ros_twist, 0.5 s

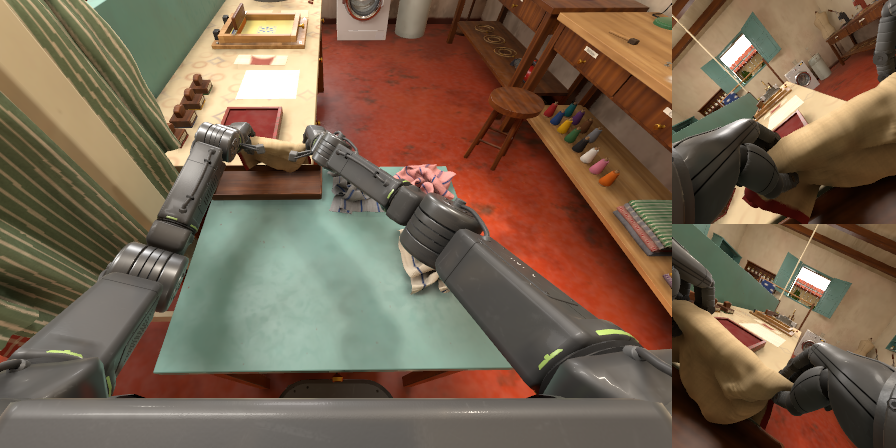R 737 82 881, 38 31 -87, 91 7 42, 1, tips 13 34 104, 19 47 105, 5 48 105, -8 36 48, -18 35 43. L 738 240 883, 34 -1 -94, -94 -7 -34, 7, tips 13 -27 104, 20 -49 105, 5 -44 105, -8 -37 47, -18 -36 43. Base. Head 0 54. Camera 128 1 1369, 58 0 -82, 0 -100 0

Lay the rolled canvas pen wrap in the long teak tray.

right_twist: {linear: {x: 0.005, y: -0.001, z: -0.019}, angular: {x: 0.00, y: 0.01, z: 0.00}}
right_gripper: {position: 0.000}
right_thumb: {thumb_x: -0.002, thumb_y: -0.007, thumb_z: 0.002}
right_index: {index_x: 0.000, index_y: 0.000, index_z: 0.000}
right_middle: {middle_x: 0.000, middle_y: 0.002, middle_z: 0.000}
right_ring: {ring_x: 0.000, ring_y: -0.002, ring_z: 0.002}
right_little: {little_x: 0.002, little_y: -0.002, little_z: 0.004}
left_twist: {linear: {x: 0.003, y: 0.000, z: -0.019}, angular: {x: 0.00, y: 0.02, z: 0.00}}
left_gripper: {position: 0.000}
left_thumb: {thumb_x: 0.000, thumb_y: 0.000, thumb_z: 0.000}
left_index: {index_x: 0.000, index_y: 0.000, index_z: 0.000}
left_middle: {middle_x: 0.000, middle_y: 0.000, middle_z: 0.000}
left_ring: {ring_x: 0.000, ring_y: 0.000, ring_z: 0.000}
left_little: {little_x: 0.000, little_y: 0.000, little_z: 0.000}
cmd_vel: {linear: {x: 0.000, y: 0.000}, angular: {z: 0.000}}
head: {pan: 0.00, tilt: 0.00}
